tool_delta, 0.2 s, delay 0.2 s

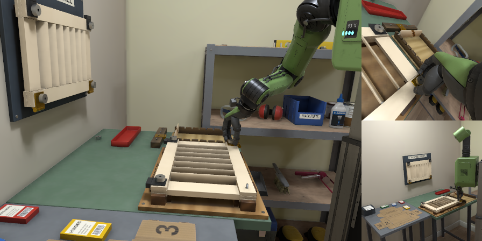R 202 301 990, 0 100 0, -33 0 94, 38, tips 16 17 125, 24 70 125, 6 70 126, -10 40 66. Base. Camera 364, 1 23 97, 100 -4 0

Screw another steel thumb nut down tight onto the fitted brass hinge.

R503498499501493471492t499507499m500500500r500500500 B500500500
